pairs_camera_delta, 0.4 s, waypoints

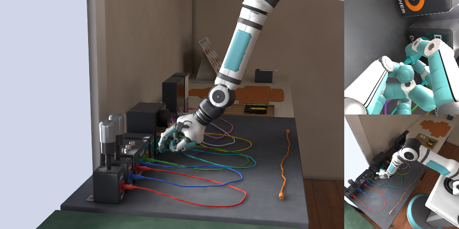R -11 120 1715, -65 70 30, 0 -40 92, 25, tips 0 16 123, 23 -8 146, 15 20 147, 14 -13 100, 23 8 77. Base. Camera 519, 0 -98 -21

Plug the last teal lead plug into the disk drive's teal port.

position x=-6 y=+0 z=+1 rotation rx=+0.1 ry=-0.1 rz=+0.2 grip=+5 thumb thumb_x=+0 thumb_y=+12 thumb_z=-22 index index_x=-7 index_y=+16 index_z=-6 middle middle_x=+4 middle_y=-17 middle_z=-6 ring ring_x=-2 ring_y=-4 ring_z=-6 little little_x=-3 little_y=-1 little_z=+16 | base forward=+0 left=+0 turn_left=+0.0
